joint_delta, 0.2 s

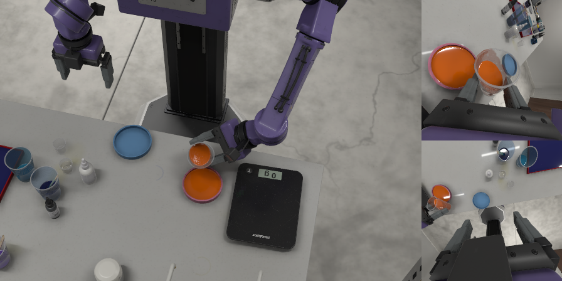R joints 152 -2 28 66 23 -107 60, 533 -80 300, 0 0 -100, 0 -100 0, 94. L joints 139 35 8 101 45 -53 124, 530 183 70, 15 -79 -60, -56 -57 60, 53. Torso joints 733. Camera 1302 386 1359, -53 -12 -84, -23 97 1

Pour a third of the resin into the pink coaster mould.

R501500500501500500500500 L503498504512501513494498
